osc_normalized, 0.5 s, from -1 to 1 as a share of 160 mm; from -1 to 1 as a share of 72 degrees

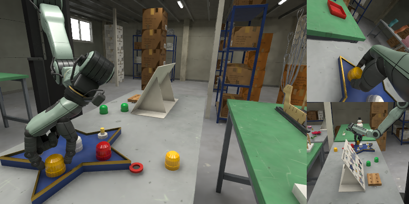R 674 -50 57, 1 0 -100, -12 -99 0, 23, tips 19 27 148, 20 84 150, 8 54 76, -14 51 68. Base. Camera 1118 -29 330, -82 50 -28, 52 86 3

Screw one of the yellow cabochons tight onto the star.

[0.000, 0.005, -0.002, -0.002, 0.002, 0.076, 0.55, -0.018, -0.085, 0.013, -0.014, 0.090, 0.021, 0.000, 0.000, 0.000, 0.000, 0.000, 0.000, 0.000, 0.000, 0.000]
